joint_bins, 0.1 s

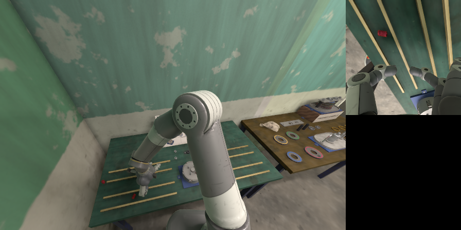R joints -21 32 33 128 -46 34 85, 327 317 77, 1 -1 -100, 98 -20 1, 29, tips 0 -27 158, 30 123 158, 0 25 160, -30 125 157. Torso joints 803. Base. Camera 25 159 864, 78 2 -63, 3 -100 0

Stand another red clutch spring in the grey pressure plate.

128 131 132 127 121 130 115 50 128 128 128 128 128 128 128 128 128 128 128 128 128 128 128 128
